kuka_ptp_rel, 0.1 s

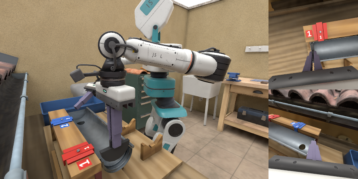R joints 85 -3 -108 80 -154 32 -103, 543 251 181, 54 68 -49, 78 -63 -1, 0. L joints 125 98 -115 92 85 -100 -152, 324 598 205, -1 1 -100, 54 -84 -1, 7. Torso joints 370. Base. Camera 302 930 438, -9 -97 -24, -100 9 1

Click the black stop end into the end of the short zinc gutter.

R: PTP_REL {A1 -0.23, A2 -0.12, A3 -0.03, A4 -0.19, A5 -0.20, A6 -0.02, A7 0.04}
R: GRIP(0.4)
L: PTP_REL {A1 -0.23, A2 0.00, A3 -0.22, A4 -0.17, A5 0.01, A6 0.45, A7 -0.15}
L: GRIP(0.4)
